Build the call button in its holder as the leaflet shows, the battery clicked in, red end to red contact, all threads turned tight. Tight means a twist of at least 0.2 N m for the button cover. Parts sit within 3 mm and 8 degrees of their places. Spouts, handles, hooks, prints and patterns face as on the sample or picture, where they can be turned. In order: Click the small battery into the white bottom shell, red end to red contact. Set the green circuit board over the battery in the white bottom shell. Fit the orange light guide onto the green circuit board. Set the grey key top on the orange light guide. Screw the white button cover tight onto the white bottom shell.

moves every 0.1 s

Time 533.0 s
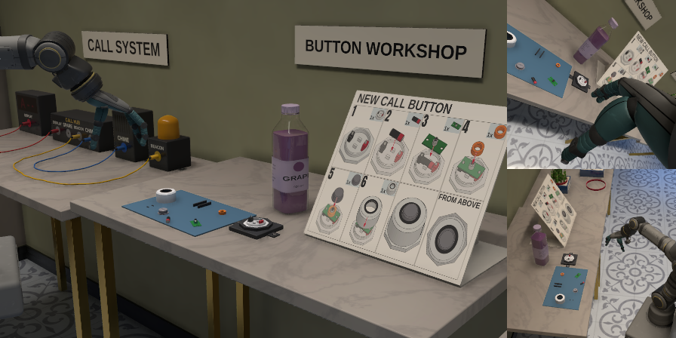C515 R428567557500600500592500538081t513490603i518589604m503590605e327529546

R501500500
Rm500499500
Ri498500500m500484499
Ri496500500m500463488
Ri496500500m501452468
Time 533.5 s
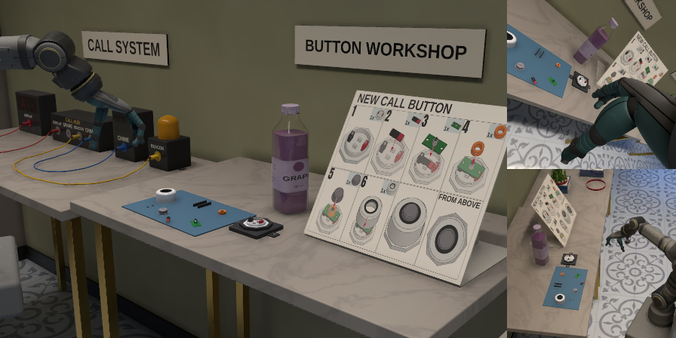C515 R428567557500600500592500538074t513490603i515589604m503564600e327529546

Ri497500500m502462463
Rm502482471
hold
Rm500498494
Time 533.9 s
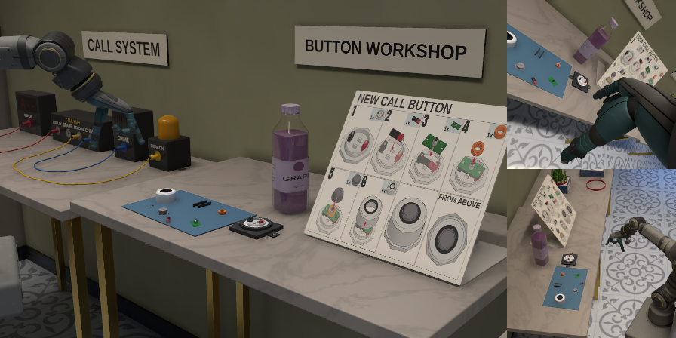C515 R428567557500600500592500538061t513490603i513589604m505537566e327529546

Rm500500496
B502497502
B505490509
B511480517
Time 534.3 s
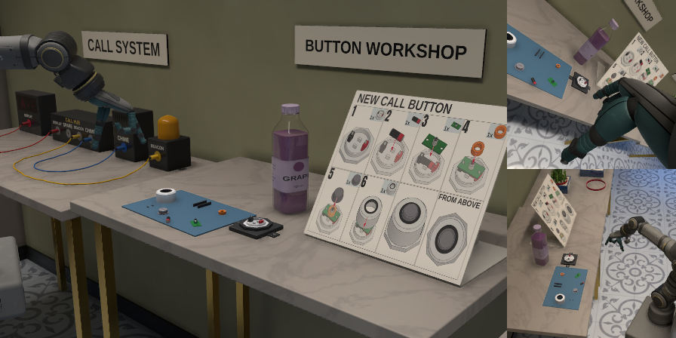C515 R429567557500600500592500540061t513489603i513589604m505537563e328529544

B517470526
B522462533
B526455539
B530450544
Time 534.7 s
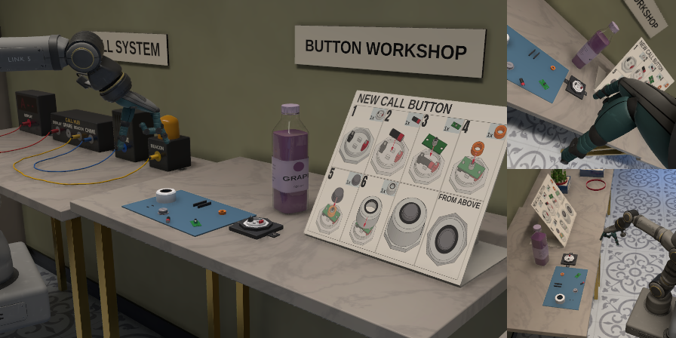C515 R444567556500600500587500549061t513489603i513589604m505537563e343529534

B533446548
B534444550
B533443550
B532445549
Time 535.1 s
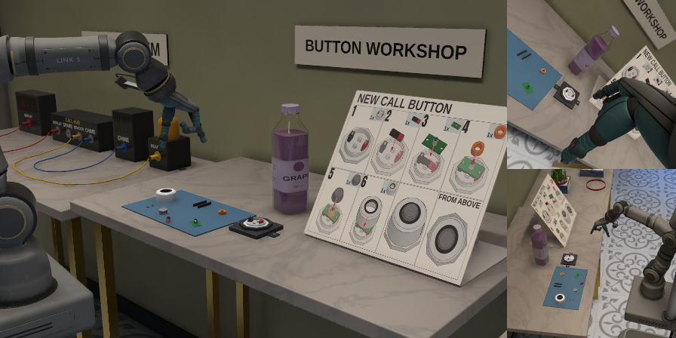C515 R464567556500600500579500562061t513489603i513589604m505537563e367529520

B531449546
B528454541
B523460535
B518467529
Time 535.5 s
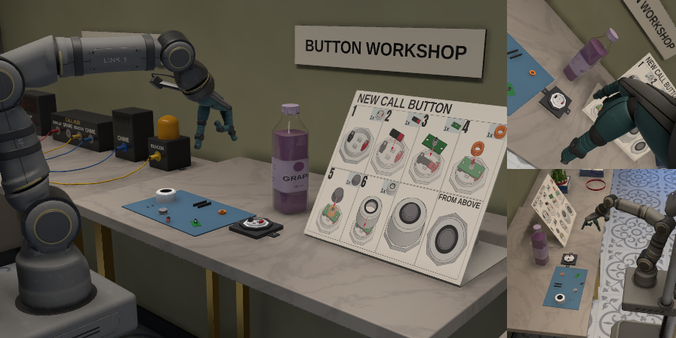C515 R479567559500600500571500571061t513489603i513589604m505537563e389529511

B513477521
B508487512
hold
hold
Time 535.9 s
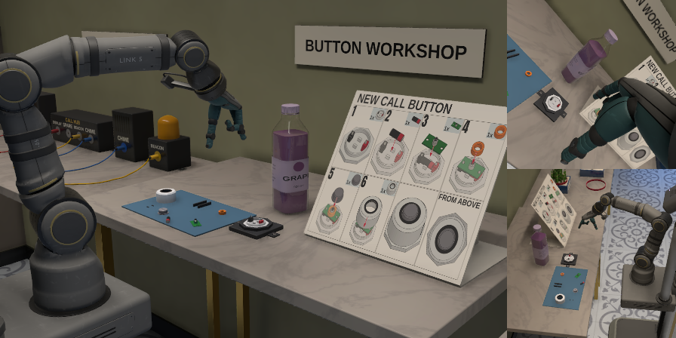C515 R483567561500600500569500573061t513489603i513589604m505537563e396529509

hold
hold
hold
R495499506500503500500t500504501i499496501
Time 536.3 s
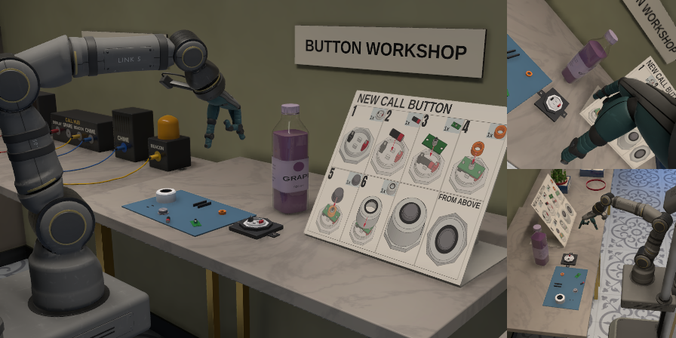C515 R483567561500600500569500573061t513489603i513589604m505537563e396529509

R488498514500506500500t500508501i499491500
R478503524500510500500t500511496i500488495
R472510531500513500500t500513490i500487488
R466518536500515500500t500512487i500489487
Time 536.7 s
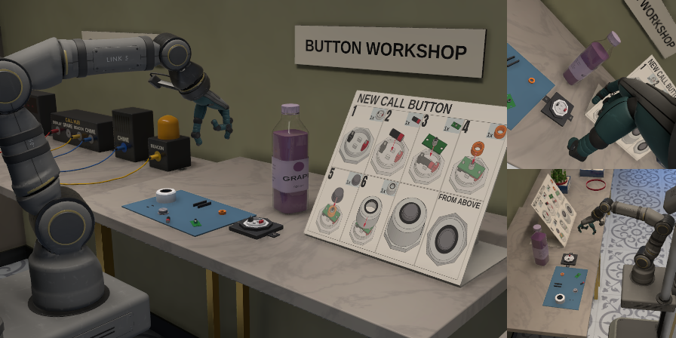C515 R475568569500600500577500563038t513504599i513573597m505537563e391530509

R463524539500516500500t500510489i500490491
R462529540500515500500t500511494i501490497
R463534540500515501500t501511497i502490499
R465537538500515501500t501511499i501495500
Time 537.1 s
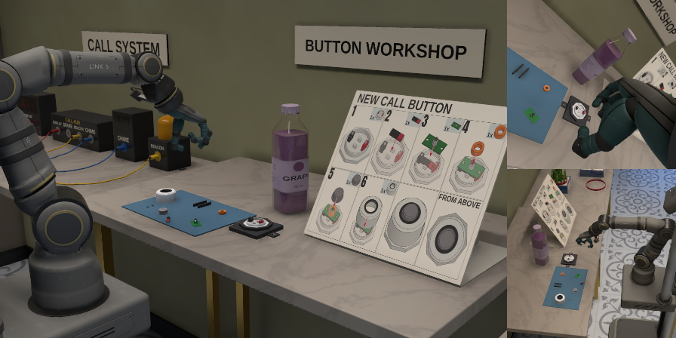C515 R463577582500600499587500550022t513514591i514562592m505537563e386532511

R466540536501516500500t501509500i500495500
R468544533501516500500t500502500i500498499e493502523
R471547530501516500500t500503498i501490496m500500498e496502526
R477548525501515501500t500496500i500497500m500500499e499502528
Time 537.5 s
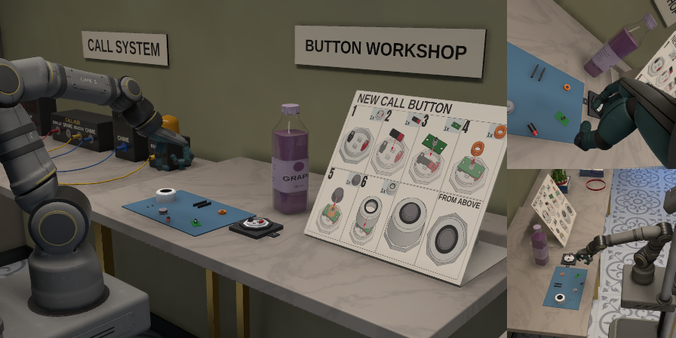C515 R451592594500600499595500532013t514521590i514557590m505537562e383533519

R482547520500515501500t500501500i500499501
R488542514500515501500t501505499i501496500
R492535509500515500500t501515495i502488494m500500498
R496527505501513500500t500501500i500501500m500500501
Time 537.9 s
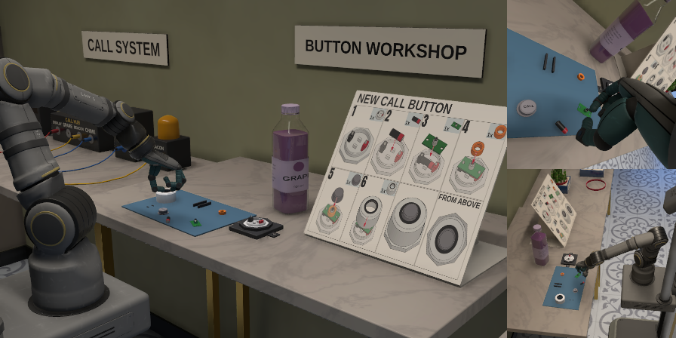C515 R446608599500600499599500514005t514526589i515550589m505537561e383534529

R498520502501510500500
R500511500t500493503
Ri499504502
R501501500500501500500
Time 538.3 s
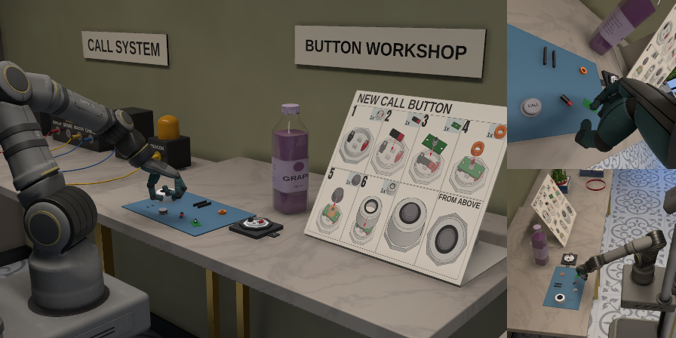C515 R445613600500600500600500505010t514524590i515555591m505537562e381536534

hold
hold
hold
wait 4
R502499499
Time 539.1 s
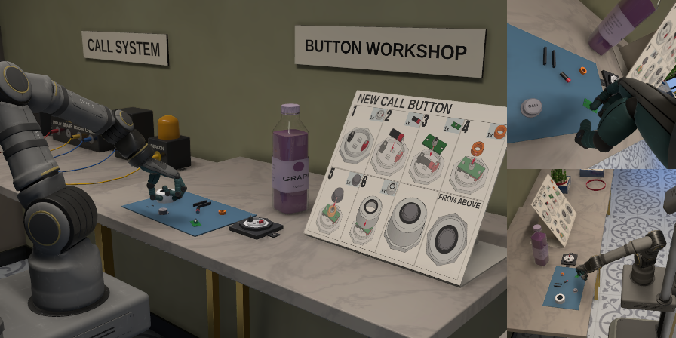C515 R445613600500600500600500504011t515523591i514556592m505537562e381536534

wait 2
R501500500
hold
R504499503500500501500
R510496509
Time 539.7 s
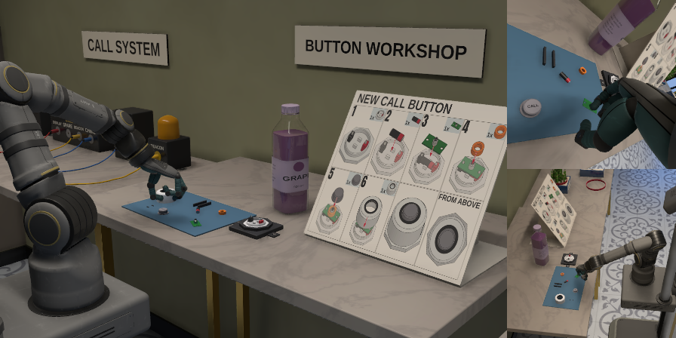C515 R445613600500600500600500504011t515523591i514556592m505537562e381536534

R520497518
R529501527
R534508532
R534515532500499500500
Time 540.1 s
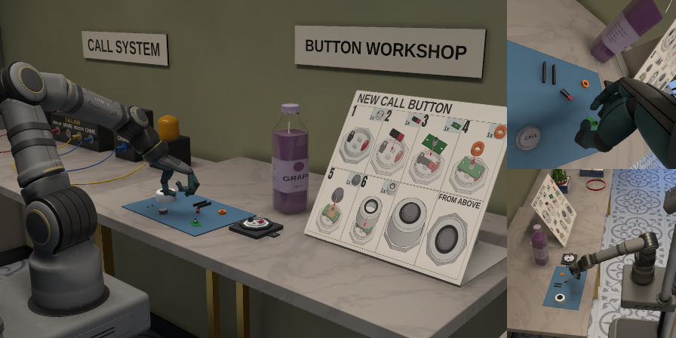C515 R454613608500600499600500504011t515523591i514556592m505537562e386538544

R528520526
R520523518
R512523510
R506520504
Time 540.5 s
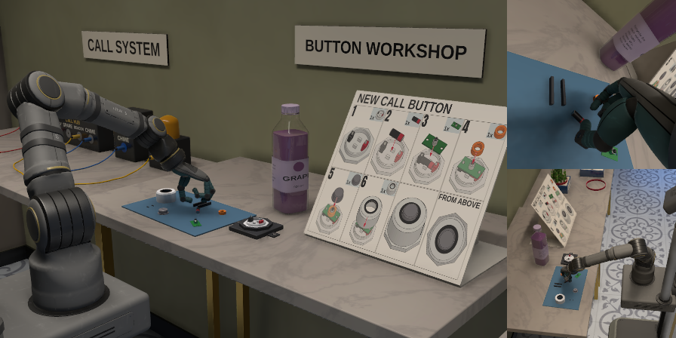C515 R461621616500600499600501505011t515523591i514556592m505537562e390544556

R502516501t500501499i500499499
R501512500t500504499i501496499m500500498
R501508499t500501500i500499500m499500500
Rt500502499i500498499m500500499
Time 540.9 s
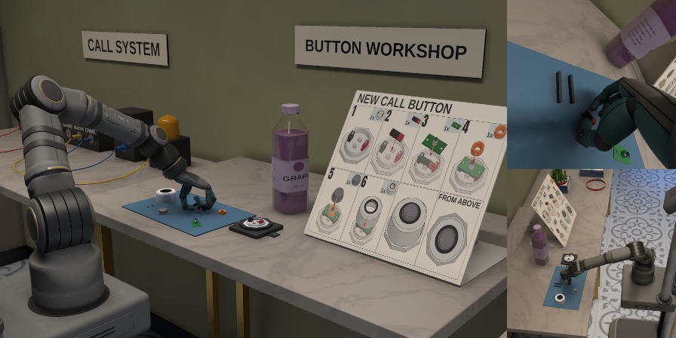C515 R462625616500600499600500505008t515525590i515554591m505537562e389546558

Rt500500501i500499501m500500501
Rt500500499i500498500
Rt500502499i500497499m500500498
Rt500503500i500496500m500500501
Rt500503501i500495500m500500501
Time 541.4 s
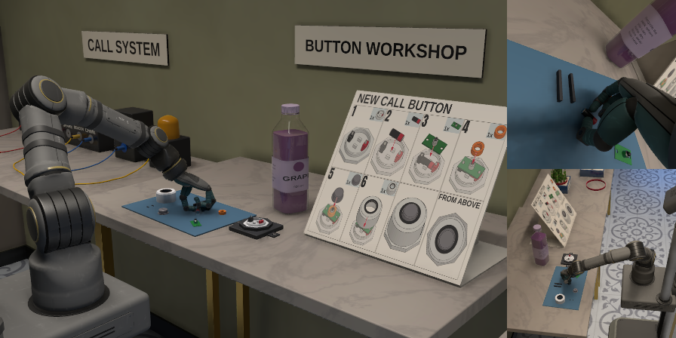C515 R462626616500600500600500505004t515527590i515551591m505536561e389546558

Rt500503501i500496501
Ri501495500
Rt500503500i501495500
Rt500499499i500499499
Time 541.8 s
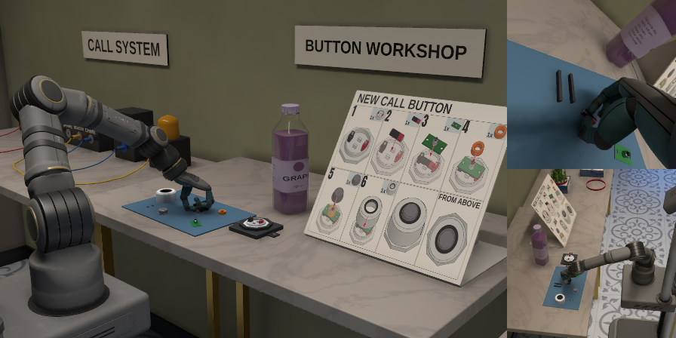C515 R462626616500600500600500505000t515529591i516547592m505536563e389546558

Rt500502498i500498498m500500498
Ri500497497m500500497
Rt501504498i501496498
Rt501504499m500500497
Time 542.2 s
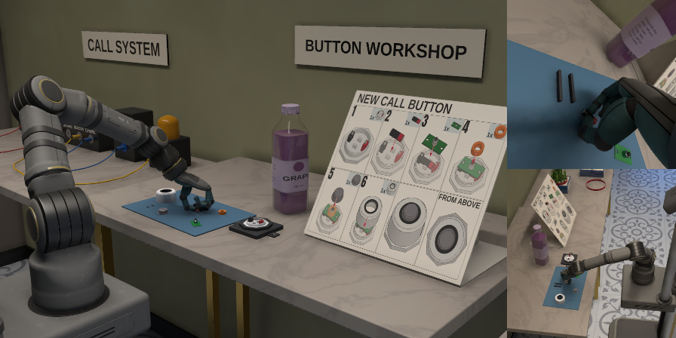C515 R462626616500600500600500505000t515529590i516546591m505537560e389546558

Rm500500497
hold
Rm500500497
R501499500
R501497500501500500500
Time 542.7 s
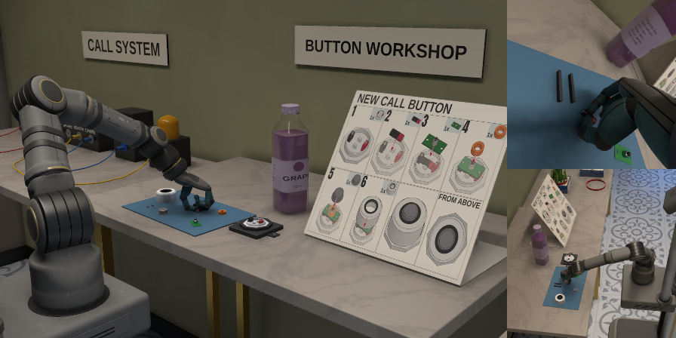C515 R462626616500600500600500505000t515529590i516546591m505537556e389546558

R501493500m500501498
R501489499
R505484496500498500500
R513479489500494500500
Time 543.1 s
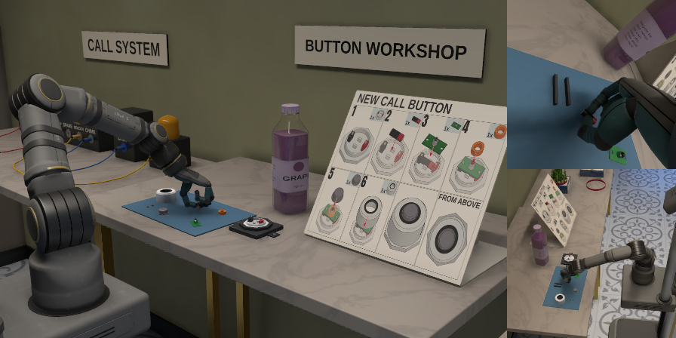C515 R462622616500600500600500506000t515529590i516546591m505538554e390544556

R525478479500489500500e520477477
R538480470500484500500e531472470
R547484463500479500500
R551490459500475500500
